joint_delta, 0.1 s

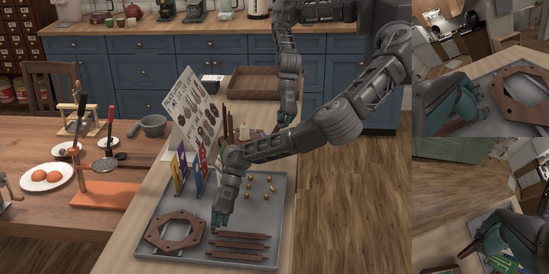R joints 87 21 -106 115 69 -56 -16, 379 44 193, 37 -23 -90, -29 89 -35, 4, tips 15 36 124, 24 54 126, 7 56 125, -11 44 56. L joints 63 49 -96 74 36 -70 137, 599 453 49, 26 -3 -97, -10 -99 0, 11, tips 15 -28 124, 15 -65 126, 6 -43 74, -10 -40 66. Torso joints 514. Base. Camera 435 1578 988, 13 -87 -48, -99 -11 -7

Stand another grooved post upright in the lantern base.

R501507500491507501487496t502511497i498492497m500497499r500500500 L497496500494499503501501t500500500i500500499m500500500r500500500 B500500500
